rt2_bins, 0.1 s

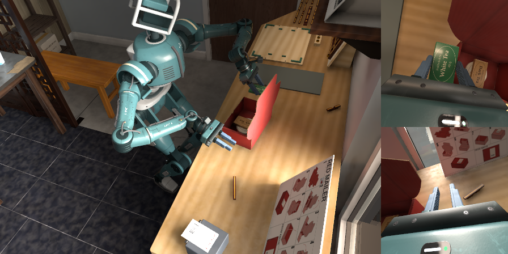R 564 -242 134, 95 -1 -30, -1 -100 1, 26. L 515 146 131, 58 6 -81, 8 -100 -1, 57. Base. Camera 955 -978 1145, -43 53 -73, 83 54 -10

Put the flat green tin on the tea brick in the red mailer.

0 128 128 128 128 128 128 195 128 106 125 127 128 124 158 128 128 128
